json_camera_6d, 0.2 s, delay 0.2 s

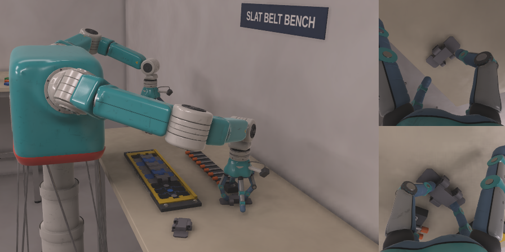R 142 213 1290, -3 96 30, -100 0 -8, 38, tips 0 -23 123, 91 0 113, 0 28 123, -92 0 112. L -173 -53 1924, -3 96 29, 55 26 -80, 62, tips 0 38 123, 96 0 108, 0 -37 123, -97 0 108. Base. Camera 586, 3 -96 -29
{"right": {"position": [0.142, 0.213, 1.290], "rotation": [0.077, 0.297, -0.952, -0.997, -0.004, -0.081], "gripper": 0.038, "thumb": [0.000, -0.023, 0.123], "index": [0.091, 0.000, 0.113], "middle": [0.000, 0.028, 0.123], "ring": [-0.092, 0.000, 0.112]}, "left": {"position": [-0.173, -0.053, 1.924], "rotation": [0.838, -0.138, 0.528, 0.545, 0.257, -0.798], "gripper": 0.062, "thumb": [0.000, 0.038, 0.123], "index": [0.096, 0.000, 0.108], "middle": [0.000, -0.037, 0.123], "ring": [-0.097, 0.000, 0.108]}, "base": [0.000, 0.000, 0.000]}

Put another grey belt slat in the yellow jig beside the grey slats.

{"right": {"position": [0.134, 0.185, 1.285], "rotation": [-0.026, 0.294, -0.955, -0.999, -0.035, 0.017], "gripper": 0.023, "thumb": [0.000, -0.010, 0.116], "index": [0.086, 0.000, 0.117], "middle": [0.000, 0.006, 0.113], "ring": [-0.085, 0.000, 0.117]}, "left": {"position": [-0.173, -0.053, 1.924], "rotation": [0.837, -0.140, 0.529, 0.546, 0.259, -0.797], "gripper": 0.062, "thumb": [0.000, 0.037, 0.123], "index": [0.096, 0.000, 0.108], "middle": [0.000, -0.038, 0.123], "ring": [-0.097, 0.000, 0.108]}, "base": [0.000, 0.000, 0.000]}
